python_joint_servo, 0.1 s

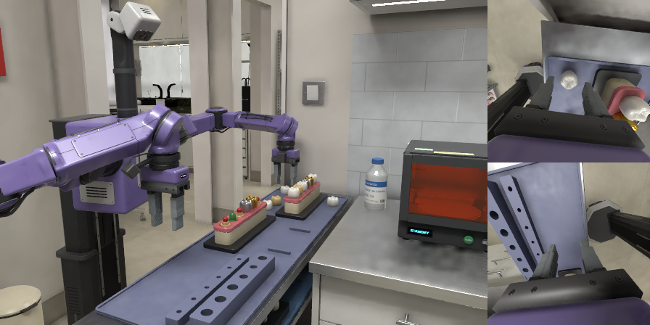R joints 150 91 50 140 -28 -130 19, 320 -301 138, 0 0 -100, -98 18 0, 45. L joints 122 81 58 108 -52 -106 -46, 451 410 58, 0 0 -100, 96 -26 0, 55. Torso joints 749. Base. Camera 716 -1052 445, -28 94 -21, 96 28 -1
right.servo_j([2.623, 1.581, 0.873, 2.447, -0.481, -2.270, 0.332])
right.gripper.move(0.045)
left.servo_j([2.123, 1.417, 1.012, 1.890, -0.907, -1.859, -0.797])
left.gripper.move(0.055)
torso.move(0.749)
base.move(0.000, 0.000, 0.000)

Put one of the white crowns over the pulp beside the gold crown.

left.servo_j([2.106, 1.417, 1.012, 1.891, -0.924, -1.838, -0.991])
